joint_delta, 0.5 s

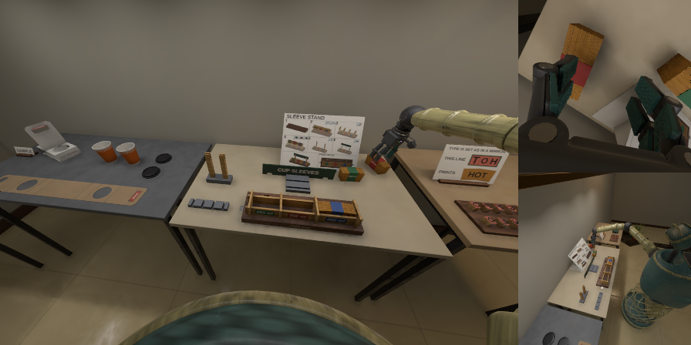R joints 114 48 46 65 117 65 -18, 924 -554 919, 17 4 -98, -42 91 -3, 74. Torso joints 587. Base. Camera 134 7 1444, 75 7 -66, 9 -100 0

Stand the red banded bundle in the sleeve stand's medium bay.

R442460526363552521486500 B500500500
